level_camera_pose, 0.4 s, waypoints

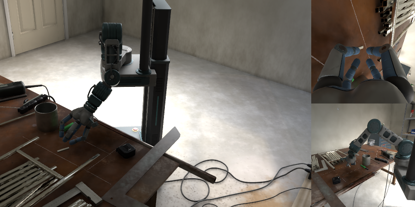R -333 942 1262, -55 74 -38, -83 -48 27, 33, tips 0 -26 158, 26 0 157, 0 26 157, -26 0 157. Camera 1002, 3 50 86, 100 -7 0
R417735565445574462417452527033t500500500i500500500m500500500r500500500

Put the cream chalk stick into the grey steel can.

R415744564446575461416453527033m500500501r499500500
